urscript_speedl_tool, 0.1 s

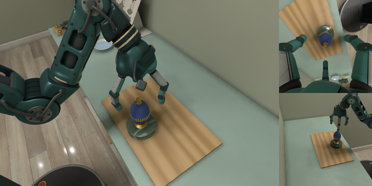R -24 358 326, 0 100 0, -93 0 37, 113, tips 0 -65 153, 56 32 153, -56 32 153. Camera 557, -4 74 68, 100 6 0

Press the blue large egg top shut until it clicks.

speedl(in_tool([0.163, -0.100, -0.031, 0.00, -0.02, 0.37]), a=5)
rq_move(55)
set_thumb([0.000, 0.000, 0.000])
set_index([0.000, 0.000, 0.000])
set_middle([0.000, 0.000, 0.000])
